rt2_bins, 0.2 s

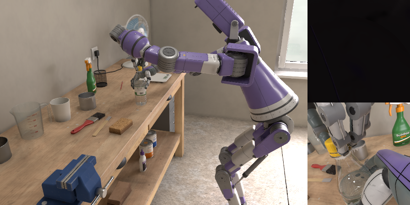R 572 156 986, -2 76 -65, 100 4 1, 54, tips 17 11 124, 21 79 125, 4 82 125, -12 79 122. L 571 153 1093, 0 -1 -100, 45 89 -1, 21, tips 22 -29 124, 22 -67 126, 3 -63 125, -12 -60 122. Camera 6 1526 1529, 31 -86 -40, -95 -32 -4

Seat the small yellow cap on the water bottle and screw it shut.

0 128 128 128 128 128 128 149 128 128 128 128 128 128 128 128 128 128 128 128 128 128 128 128 128 128 238 136 145 136 129 116 133 127 124 129 128 128 128
